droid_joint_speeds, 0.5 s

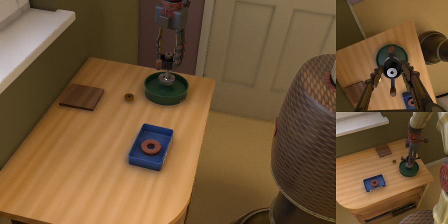R joints 18 22 39 85 -1 33 -91, 569 -177 858, 0 -1 -100, -96 29 0, 56. Torso joints 254. Base. Camera 349 854 1479, 15 -76 -63, -97 -25 7

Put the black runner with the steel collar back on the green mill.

[0.00, 0.04, 0.01, -0.02, 0.00, -0.04, 0.00, 0.65, 0.000, 0.000, 0.000, 0.000]
